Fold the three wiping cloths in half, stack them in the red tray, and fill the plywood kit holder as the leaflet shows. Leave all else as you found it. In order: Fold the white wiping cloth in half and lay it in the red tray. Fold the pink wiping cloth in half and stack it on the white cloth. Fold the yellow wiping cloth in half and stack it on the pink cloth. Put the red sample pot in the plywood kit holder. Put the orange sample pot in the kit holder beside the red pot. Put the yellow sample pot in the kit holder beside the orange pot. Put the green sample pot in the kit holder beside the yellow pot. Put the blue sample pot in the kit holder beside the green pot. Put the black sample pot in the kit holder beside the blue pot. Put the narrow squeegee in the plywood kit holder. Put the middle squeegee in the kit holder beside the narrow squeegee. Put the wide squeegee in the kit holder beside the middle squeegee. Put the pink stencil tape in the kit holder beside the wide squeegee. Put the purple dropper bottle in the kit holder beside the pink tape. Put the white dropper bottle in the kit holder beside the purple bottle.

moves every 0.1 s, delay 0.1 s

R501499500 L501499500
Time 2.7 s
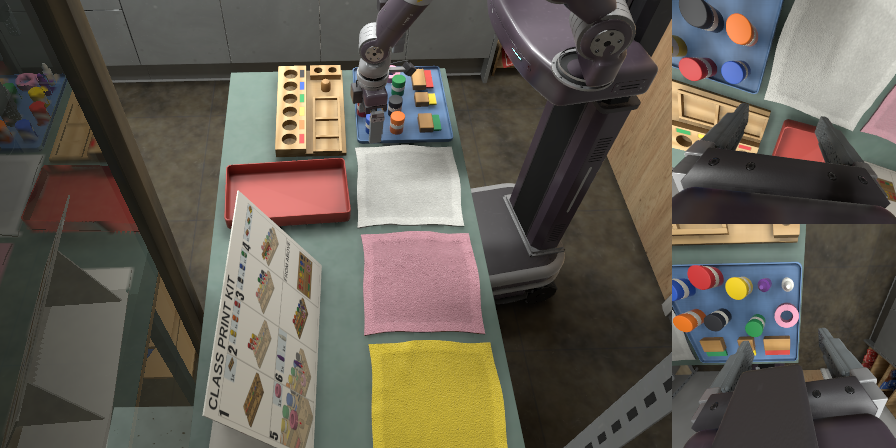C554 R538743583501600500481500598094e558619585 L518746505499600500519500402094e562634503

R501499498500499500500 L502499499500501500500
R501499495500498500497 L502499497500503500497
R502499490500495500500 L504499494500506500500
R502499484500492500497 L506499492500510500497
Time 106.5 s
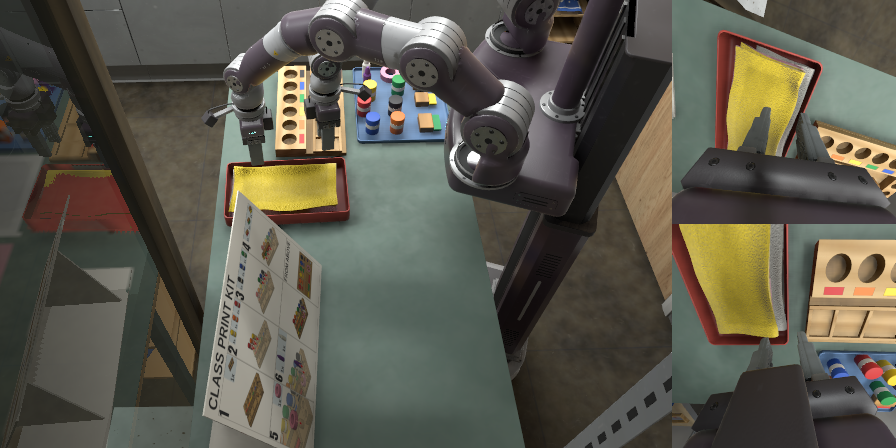C554 R495750501500600498473502596041e534635509 L454748483500600499481501598040e503646463

R520492522502484500503 L522485481501492500503
R520494523501484500500 L523487481500493499500
R520495524501484500503 L523488480500493499500
R520497524501484500500 L523489480500493499500
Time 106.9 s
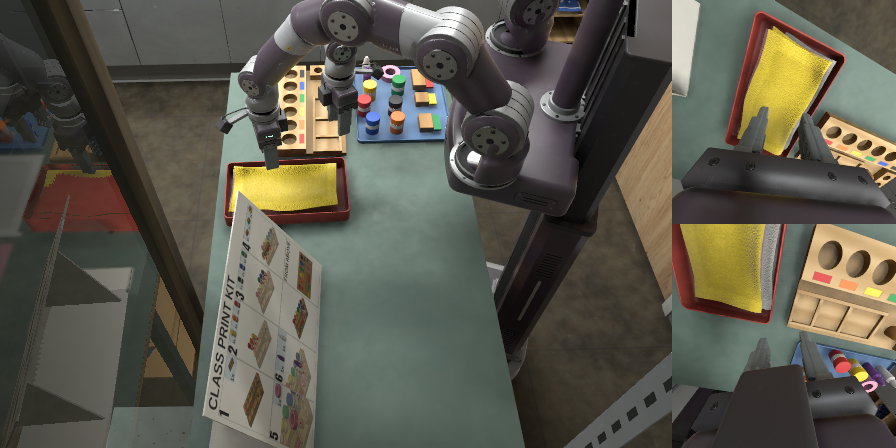C554 R503747510500600499451501587047e537629514 L463743475500600500471500596043e508635458

R521497524501484500500 L522490481499493500504
R521497524500484500500 L522491481499493500500
R520498524500484500503 L522492481500494499500
R520498525501484500500 L523493481500494499500
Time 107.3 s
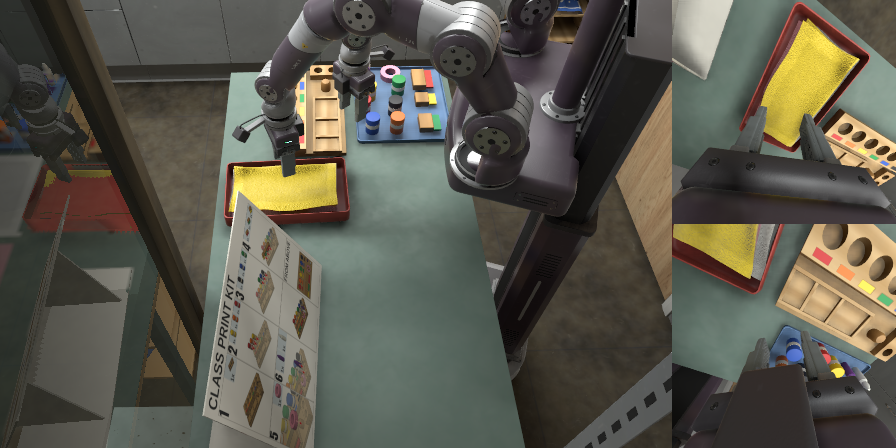C554 R512746520500600499432501573050e541625521 L472739467500600500461500592047e513627453

R520498525501484500500 L522493481499494500500
R521498525501484500500 L523494481499494500500
R521499524501484500500 L522495481500494499503
R520499523501485500500 L521496482500495499500
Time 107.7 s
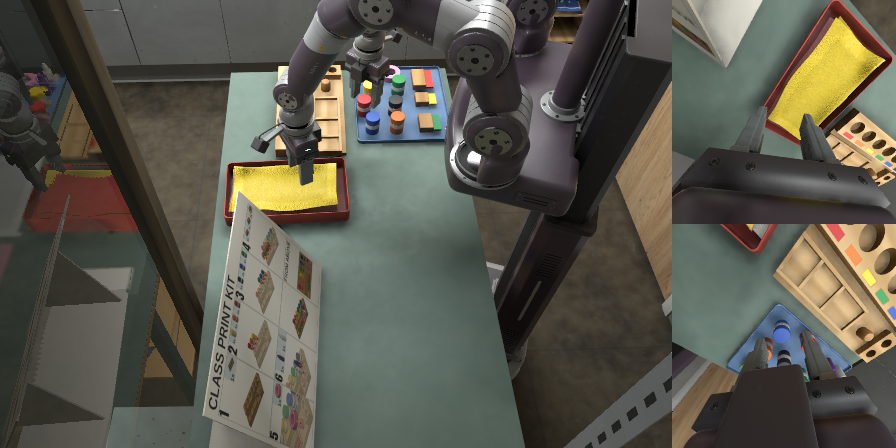C554 R520746530500600499417500555050e544623528 L481737459500600500453500588051e518622449

R517499521500487500503 L519497484499495500500
R515499518500489500500 L516498486499496500500
R512500515501491500500 L512499490500497500500
R508500510501494500500e503500504 L509499493e499496497
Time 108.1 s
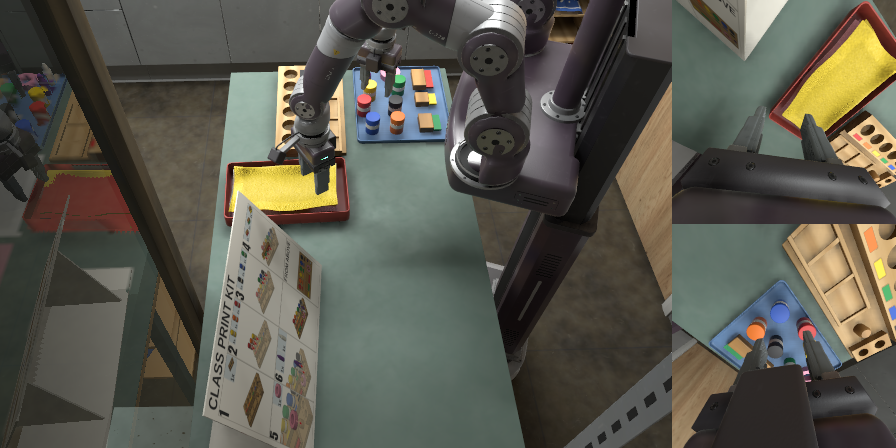C554 R526746538499600499408500540053e547622533 L488737453500600500448500585050e521619446

R505499505501497500500 L506499496
R503499502 L503499498
hold
R501499500500500500500
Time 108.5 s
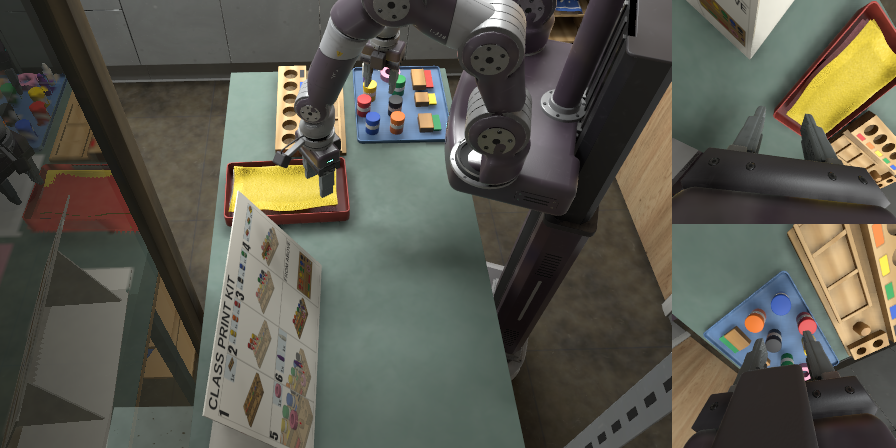C554 R528746539500600500407500538053e547622534 L489737452500600500448500585050e521618445

hold
hold
hold
L501500500500499500500
hold
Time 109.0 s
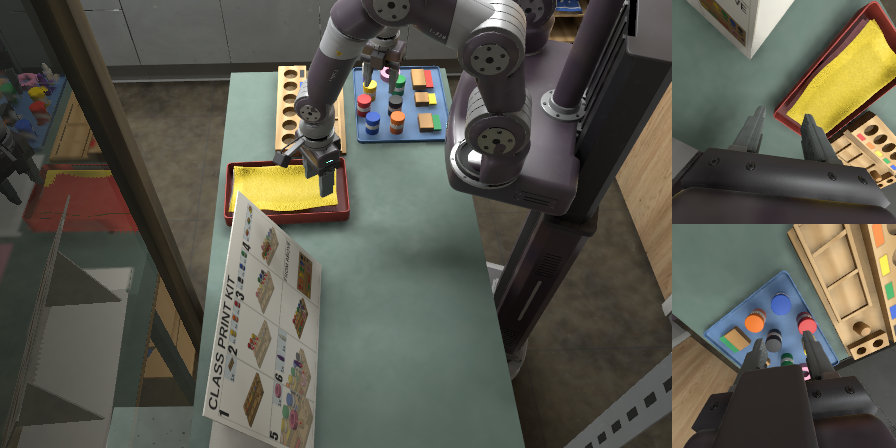C554 R528746539500600500407500538053e547621534 L489737452500600500447500585050e521618445

R500500499
hold
hold
hold
B500497504
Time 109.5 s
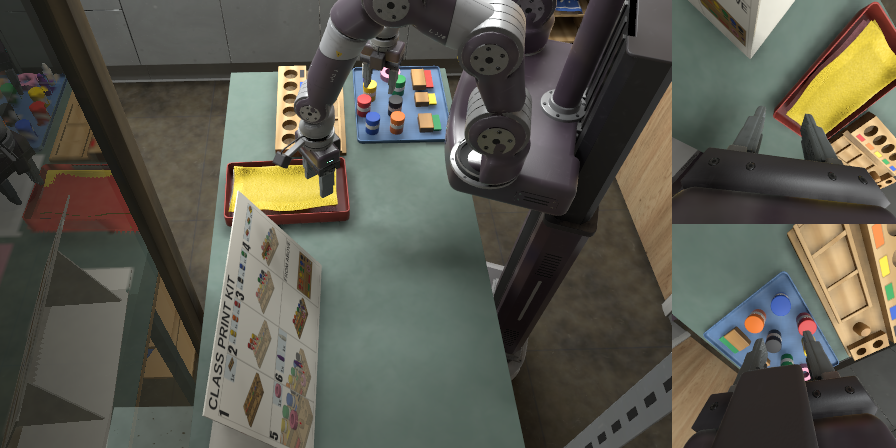C554 R527746539500600500407500538053e547622534 L489737452500600500447500585050e521618445

B499489515
B498477531
L502498502 B497466546
B496456559
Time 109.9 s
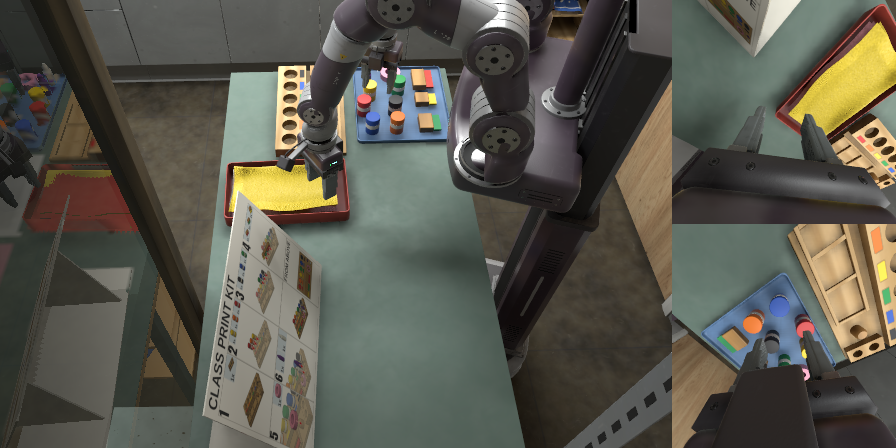C554 R526746539500600500405500532053e546622538 L493737450500600500442500581050e527618447

B496450567
B497447571
B497448571
B497452566
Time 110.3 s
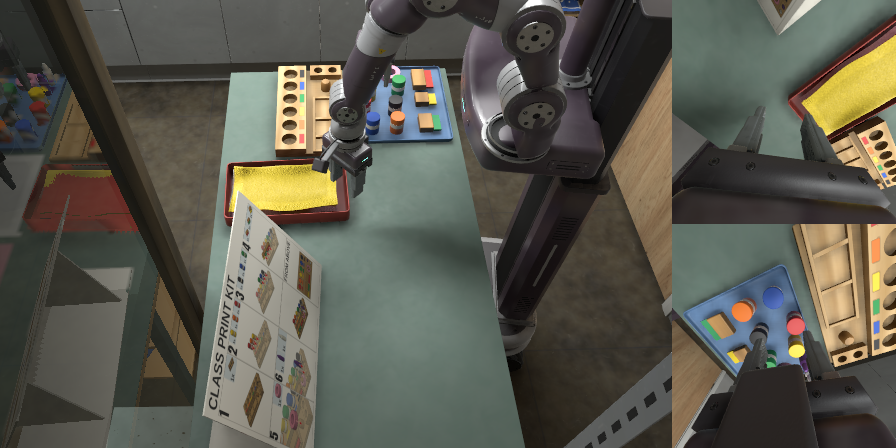C554 R522746545500600500401500513053e542622546 L507737451500600500427500569050e541618454

B497458558
R501499499 B498467545
B498479528
B499491512
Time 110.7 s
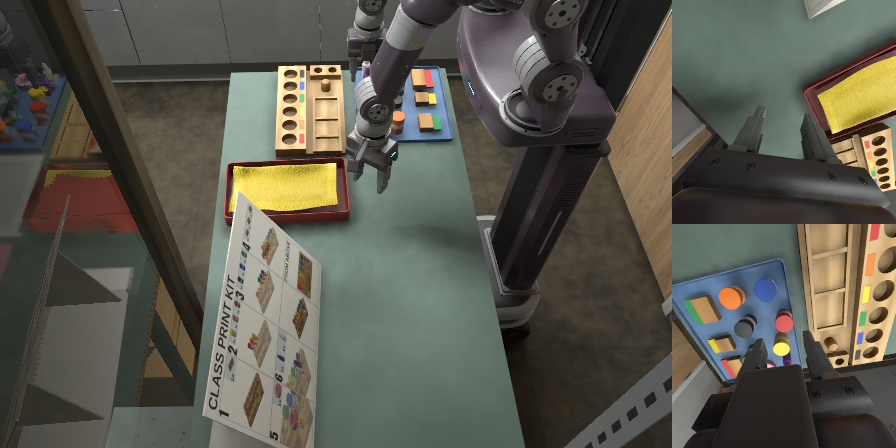C554 R518746548500600499400500497053e538622551 L517736453500600499417500556050e550618460

hold
hold
hold
hold
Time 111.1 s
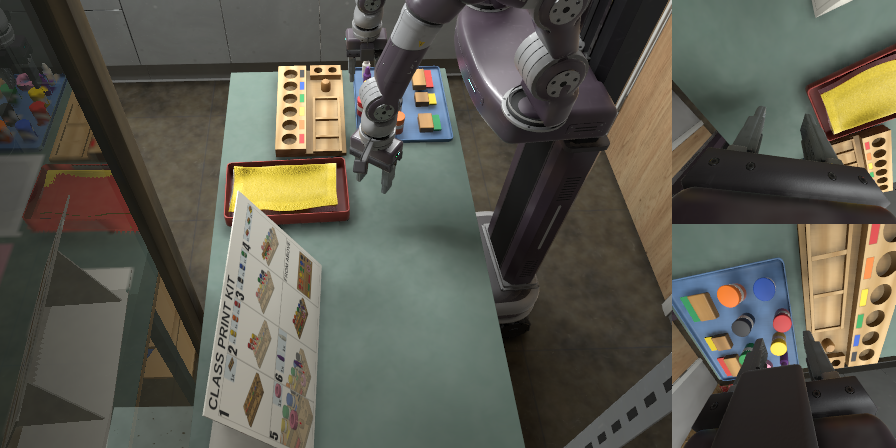C554 R518746547500600500400500496053e538622551 L518737452500600500417500555050e550618460

hold
R501502502
R501505501
R502511501
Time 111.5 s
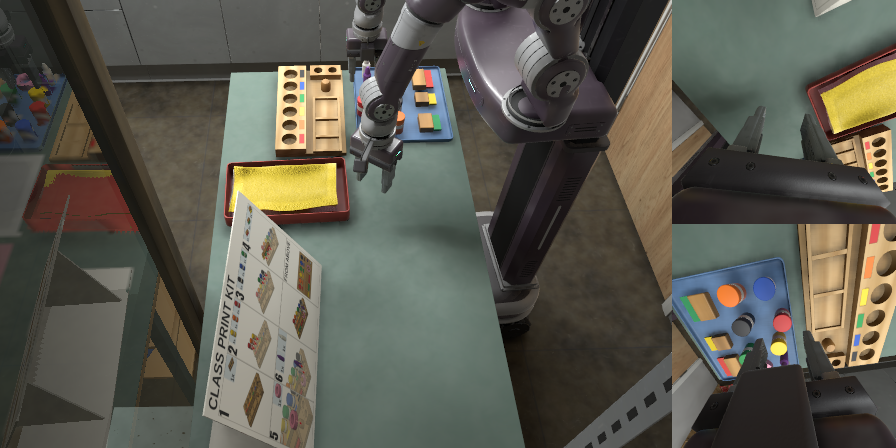C554 R518747548500600500400500496053e537623552 L518737453500600500417500556050e550618460

R503517502
R502521503
R502524503
R501525502
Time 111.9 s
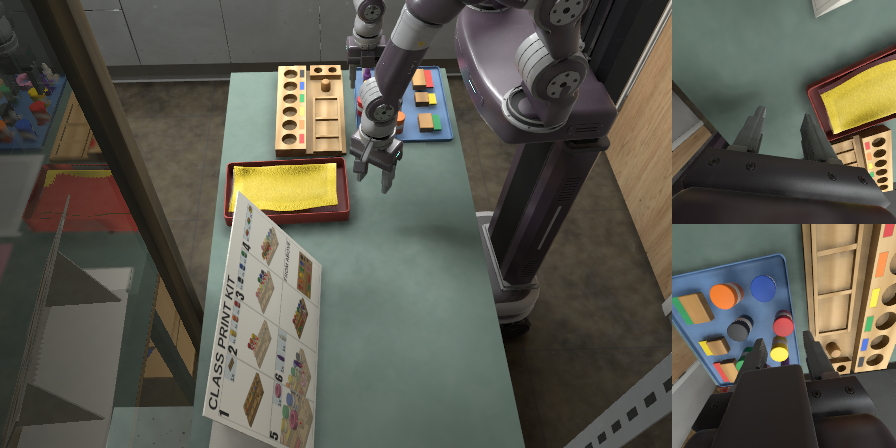C554 R518754549500600500400500496053e532630551 L518737453500600500417500556050e550618460

R502525501
R501522500
R501518500
R502513500
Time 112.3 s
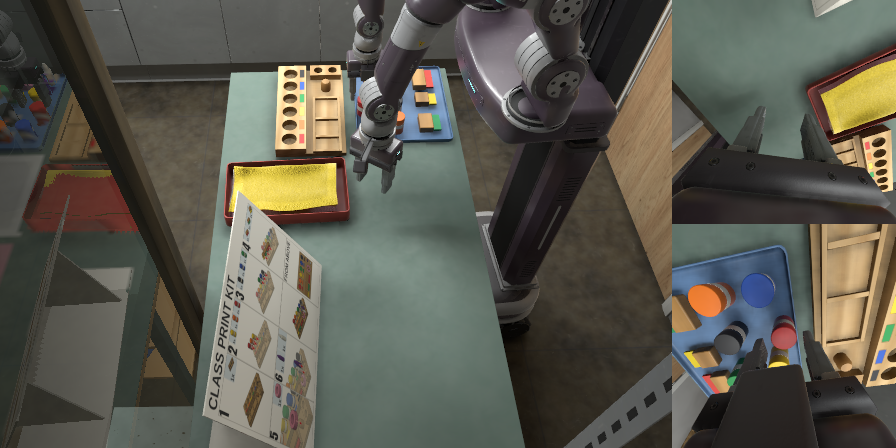C554 R518765549500600500400500496053e529639550 L518737453500600500417500556050e550618460

R501508500
hold
R501500500500501500500
hold
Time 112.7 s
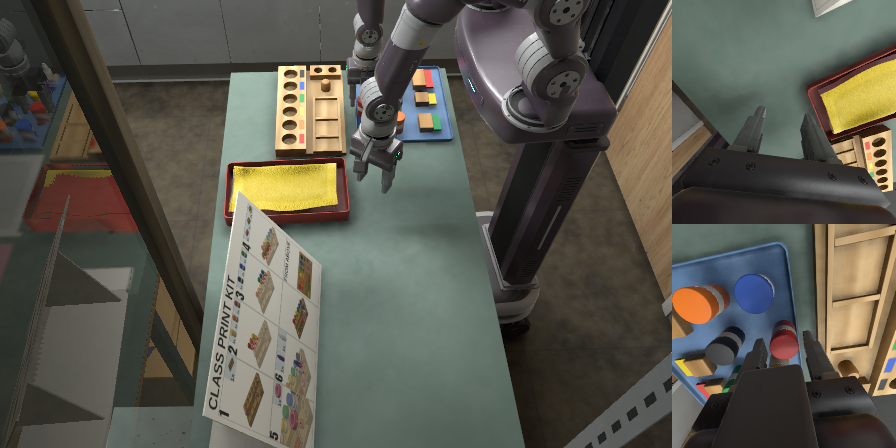C554 R519768549500600500400500496053e529641550 L518737453500600500417500556050e550618460

hold
R501499501500500500496
hold
hold
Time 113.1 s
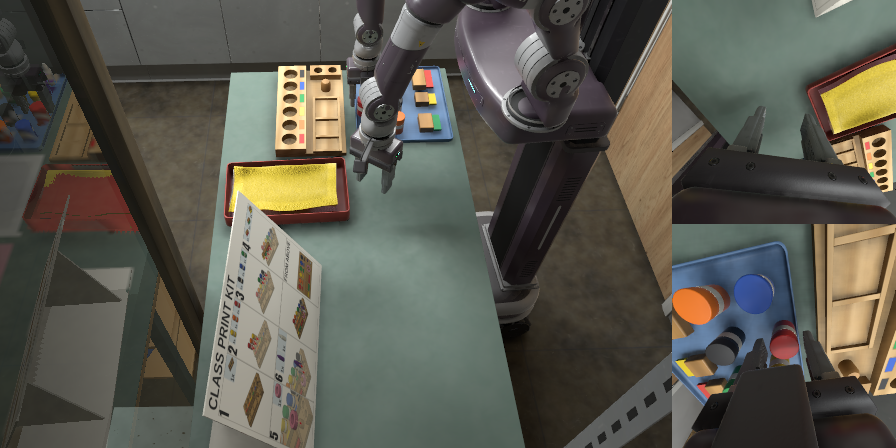C554 R519768549500600500400500497049e529641550 L518737453500600500417500556050e550618460

R500499500500500500496
hold
R501500500500500500496
hold
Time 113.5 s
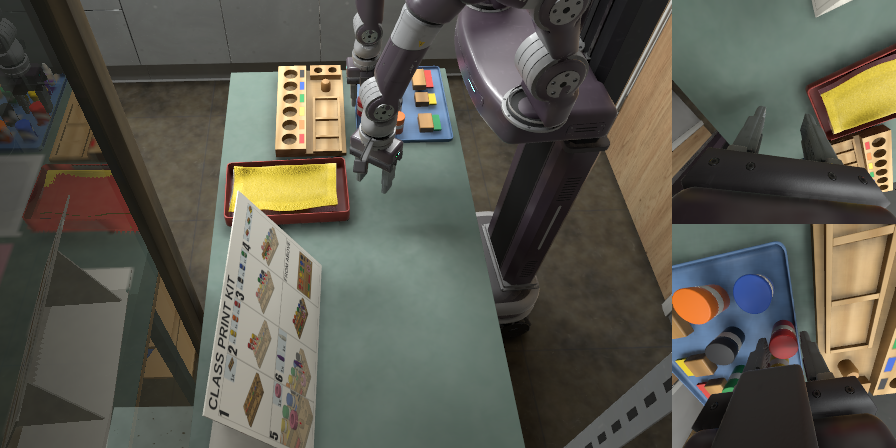C554 R518768549500600500400500497041e529641550 L518737453500600500417500556050e550618460

R501499500500500500496
hold
R501499500500500500496
hold
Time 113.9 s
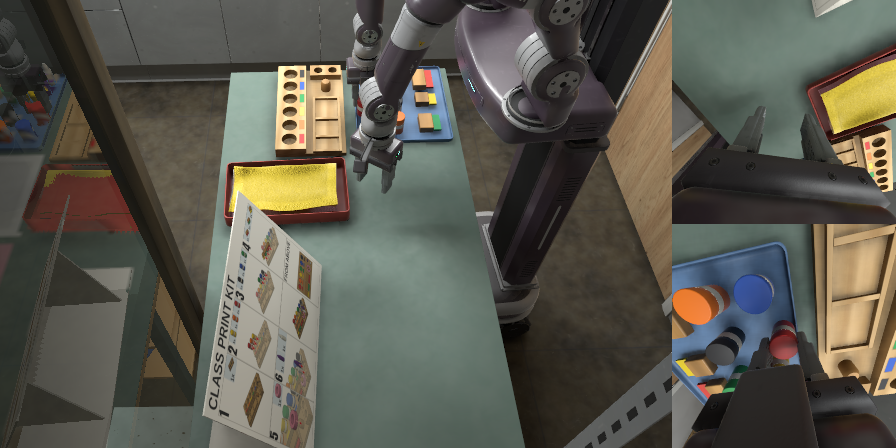C554 R519768549500600500400500497036e528641550 L518737453500600500417500556050e550618460

R501499501500500501496
hold
hold
R501500500500500500505
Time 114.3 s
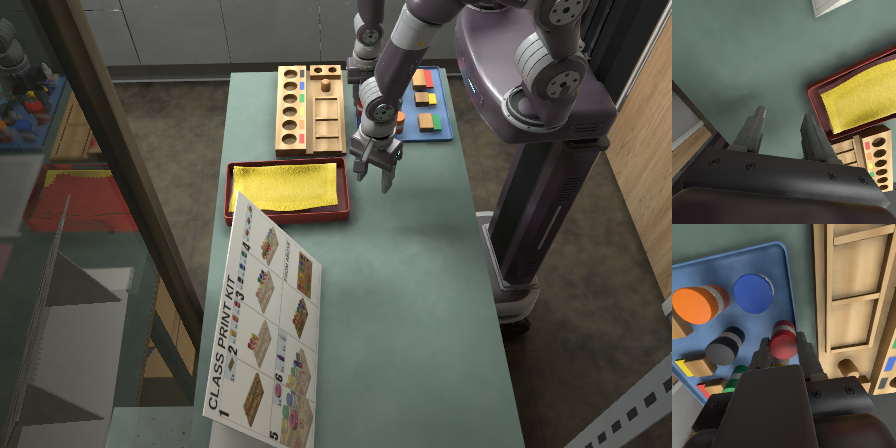C554 R519768549500600500400500497036e529641550 L518737453500600500417500556050e550618460

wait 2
R501495500
R501490500
R501482500
R499476499e502478501 Le501500500
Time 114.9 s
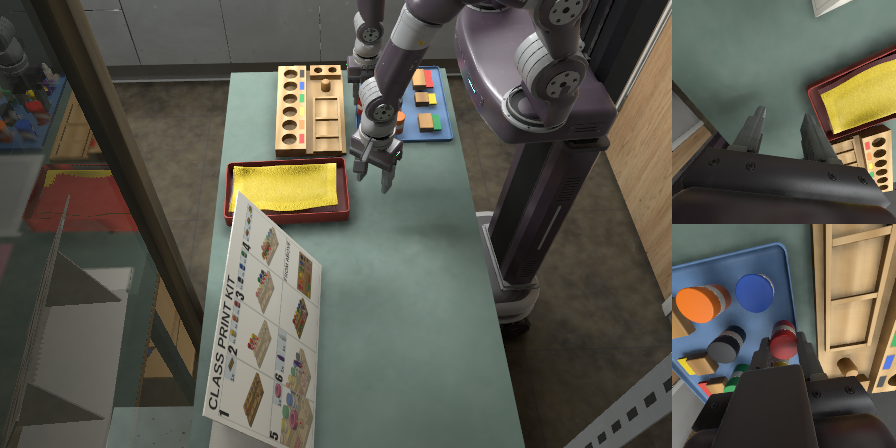C554 R519765549500600500400500497036e530638550 L518737453500600500417500556050e550618460

R492472495
R485473490
R478477485
R473482482
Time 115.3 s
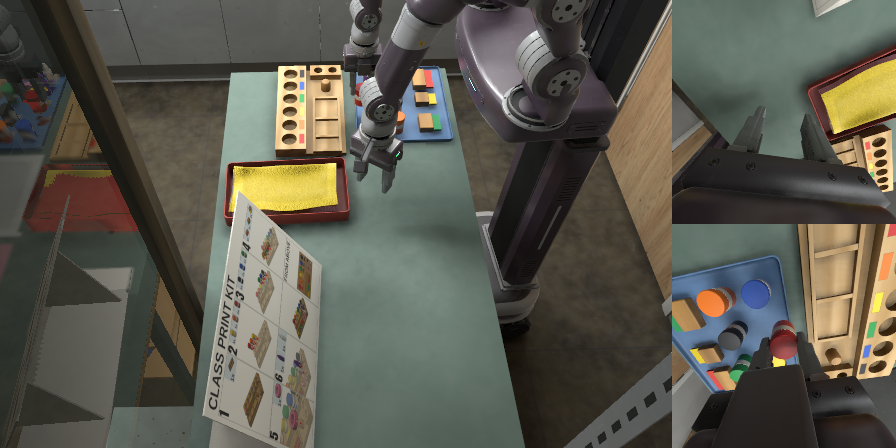C554 R514754546500600500400500497036e532629549 L518737453500600500417500556050e550618460

R471489480
R471495480499500500500
R471498479
R470499479
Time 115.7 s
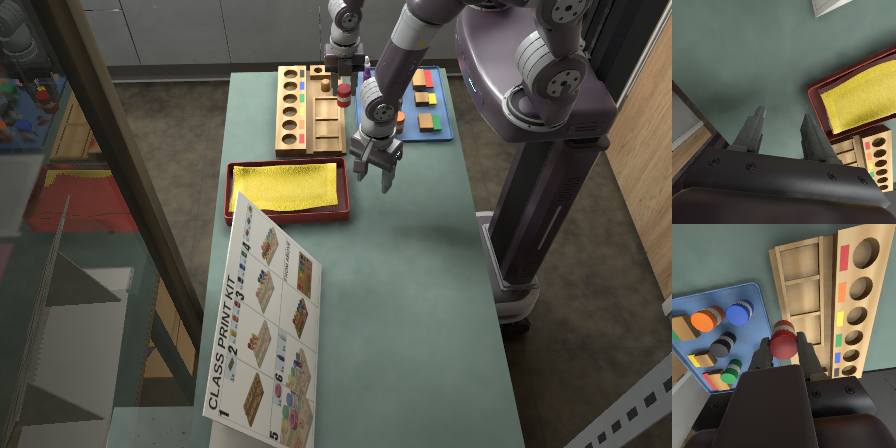C554 R501751538500600500400500497036e529630545 L518737453500600500417500556050e550618460

R470499480
R471500480
R470500479
R470500480
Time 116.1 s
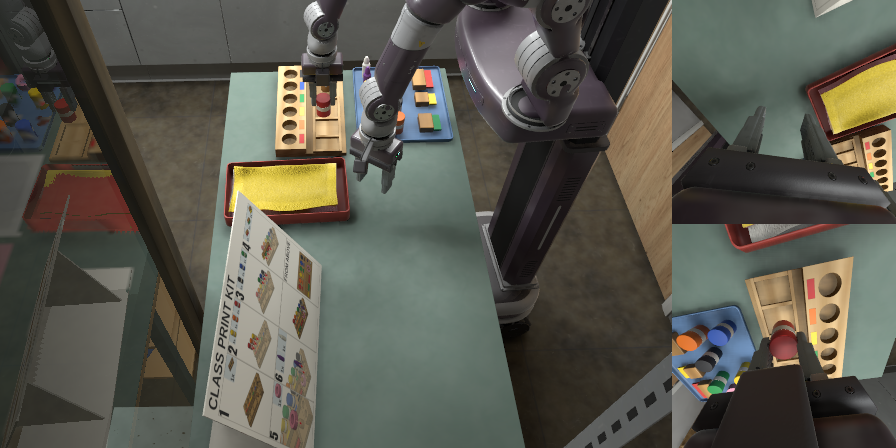C554 R488751529500600500400500497036e525637541 L518737453500600500417500556050e550618460

R470502480
R472504481
R476509484
R481512488
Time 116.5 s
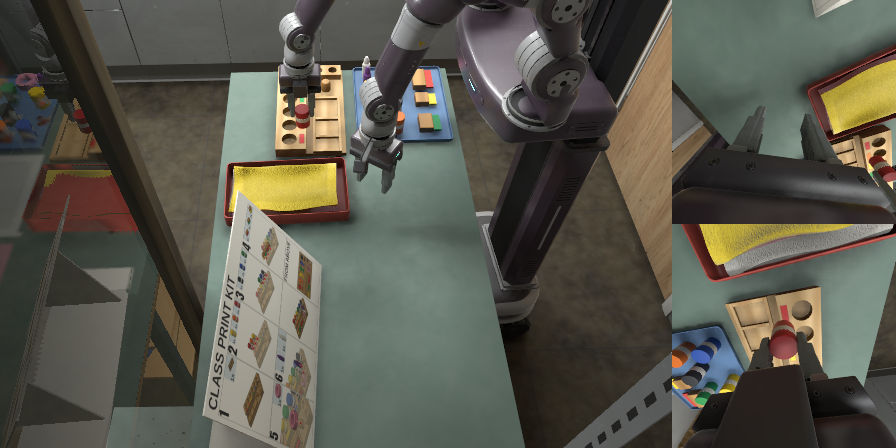C554 R475753521500600500400500497036e520646537 L518737453500600500417500556050e551618460

R487511492
R493507496
R498503499
hold
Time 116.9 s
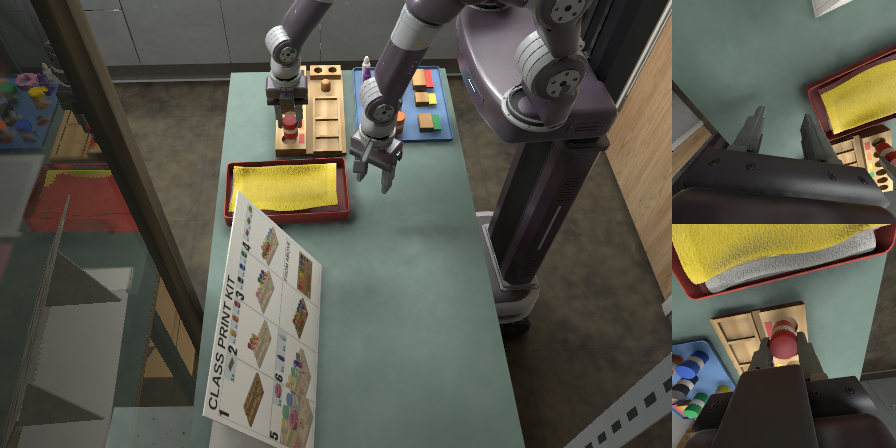C554 R470757518500600500400500497036e518652535 L518737453500600500417500556050e551618460

hold
hold
R500500501
R500501501
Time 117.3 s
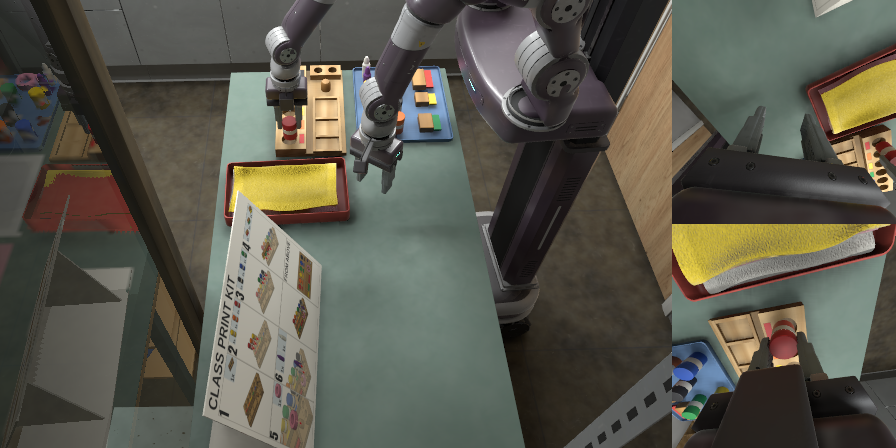C554 R470757518500600500400500497036e518652535 L518737453500600500417500556050e551618460

R499502502
R499503502
R499503502
R499503503
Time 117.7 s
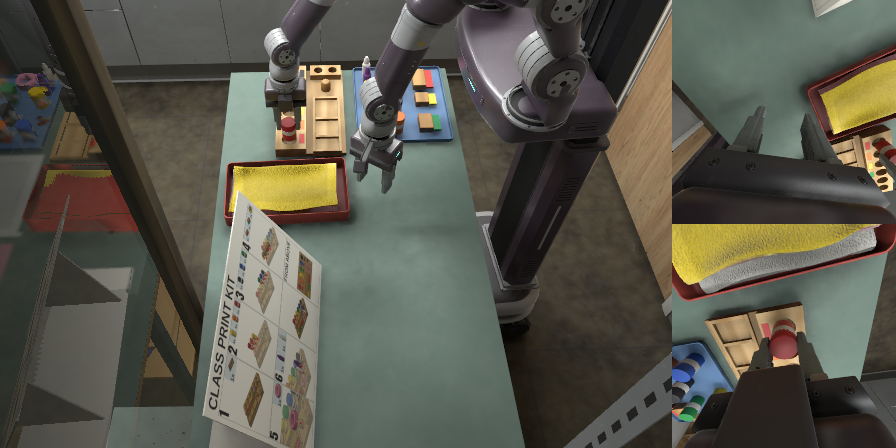C554 R469759519500600500400500497036e518654536 L518737453500600500417500556050e551618460

R500503502
R500502502
hold
hold
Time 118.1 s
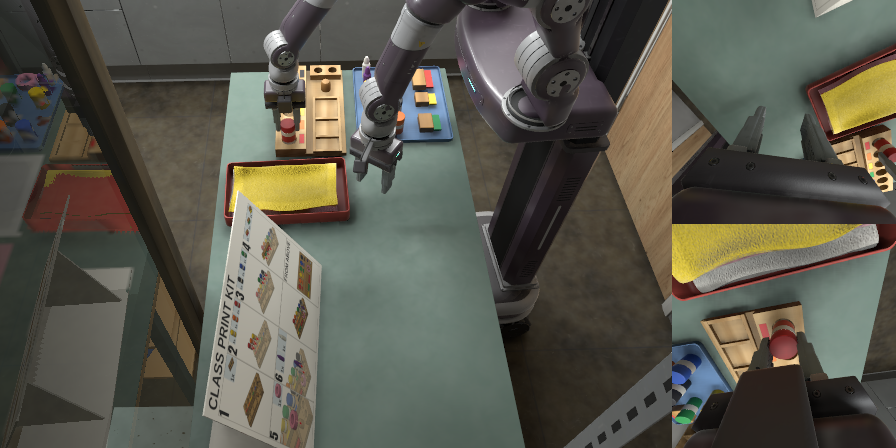C554 R469760519500600500400500497036e517655536 L518737453500600500417500556050e551618460

hold
R502500500
R502501500
R502503501
R501504501
R501504501
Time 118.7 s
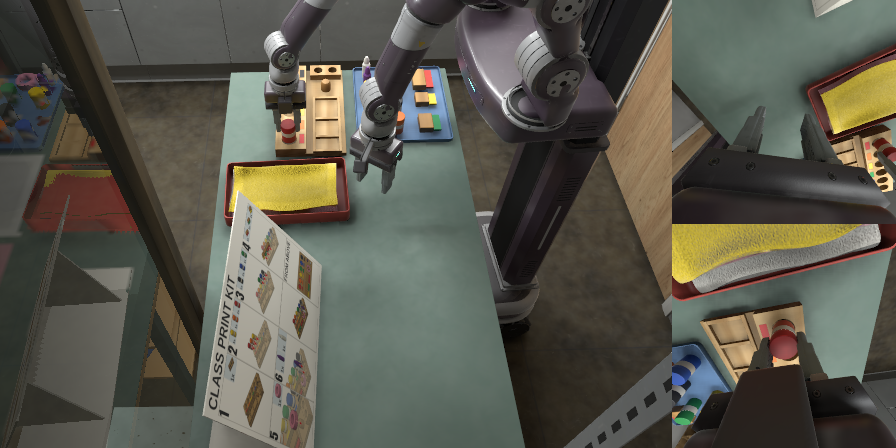C554 R469761519500600500400500497036e517656536 L518737453500600500417500556050e551618460

R501503500
R501503500
R501504500
R501504501
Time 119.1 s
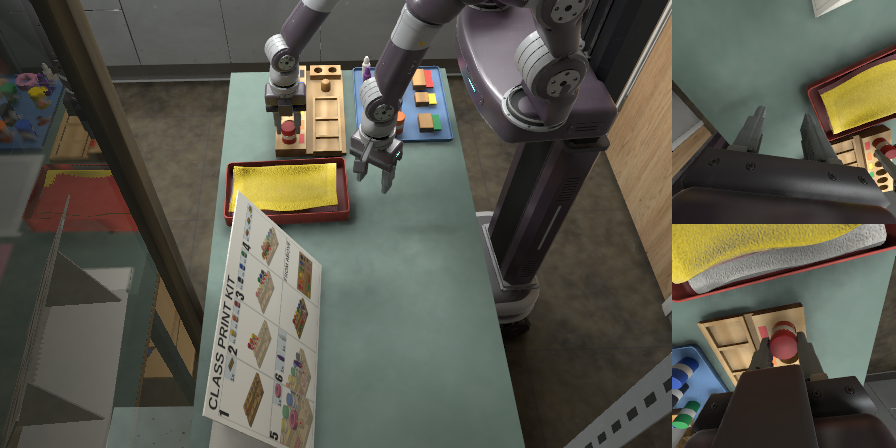C554 R469763519500600500400500497036e517658536 L518737453500600500417500556050e551618460

R501504501
R501503501
R501503501
R501504500
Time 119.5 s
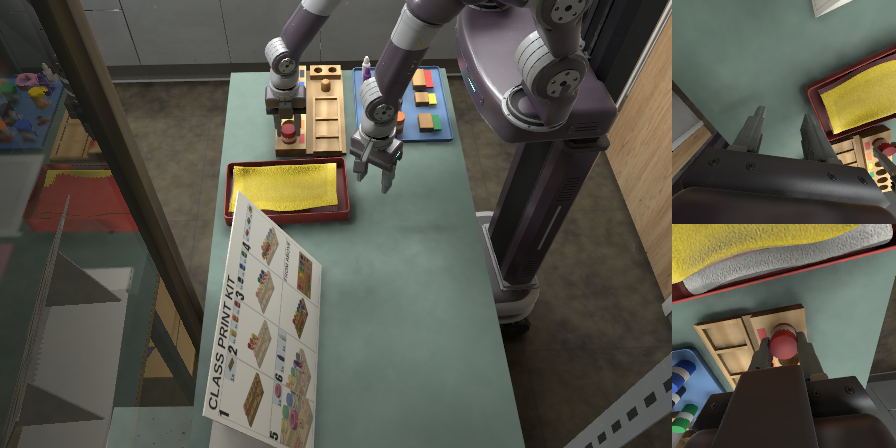C554 R469765519500600500400500497036e517659536 L518737453500600500417500556050e551618460

R501504500
R501499501
hold
hold
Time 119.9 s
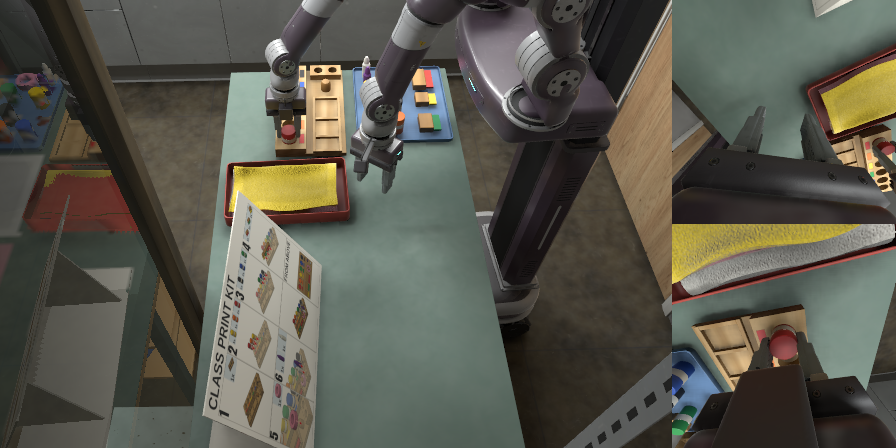C554 R469766519500600500400500497036e517660536 L518737453500600500417500556050e550618460

R501499500
hold
hold
R501499500500500500512
hold
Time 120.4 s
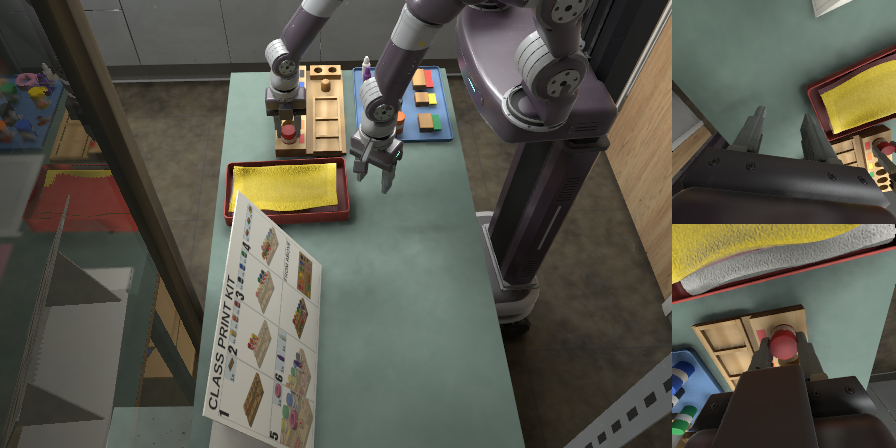C554 R469766519500600500400500497040e517660536 L518737453500600500417500556050e551618460

hold
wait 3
R501495501
R501489501
R501481501
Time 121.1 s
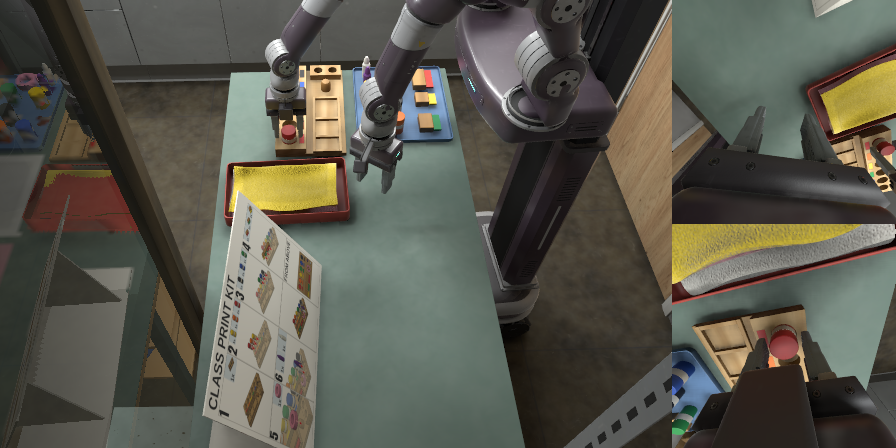C554 R469765519500600500400500497048e517658536 L518737453500600500417500556050e551618460

R504474501
R513471503
R524473505
R533480508500499499500
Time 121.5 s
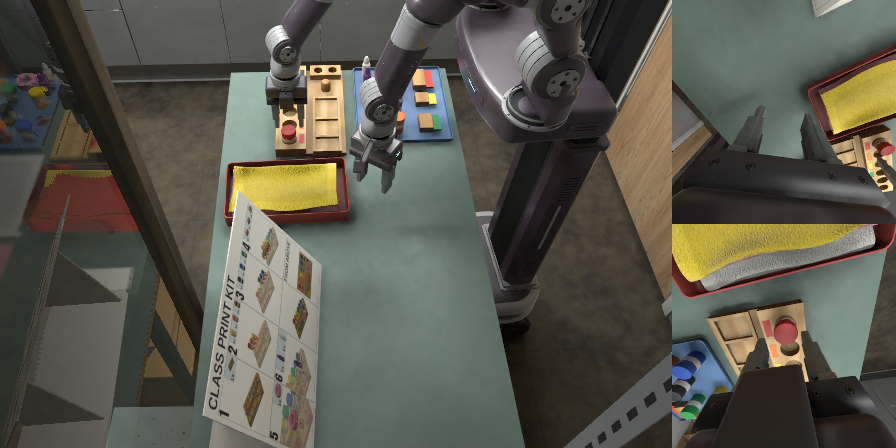C554 R472754520499600500400499497048e521646537 L518737453500600500417500556050e550618460

R538487509
R540493509500500499500
R540497509
R540500509
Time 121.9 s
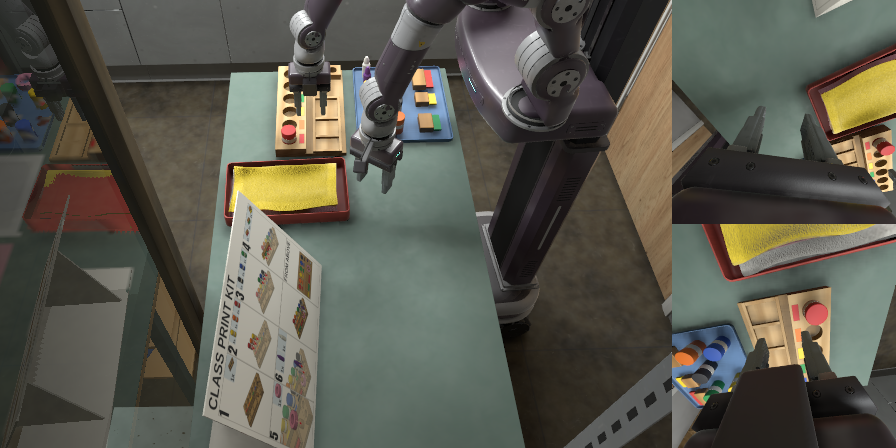C554 R488750523500600500400500497048e527635538 L518737453500600500417500556050e550618460

R540501509
R541501509
R541500509
R540500509
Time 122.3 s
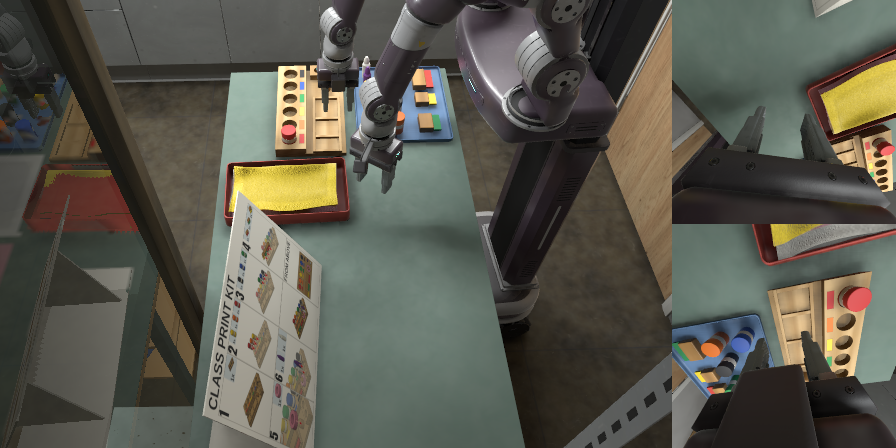C554 R504750526500600499400500497048e534629538 L518737453500600500417500556050e550618460

R540501509
R540501509
R539502509
R539504509
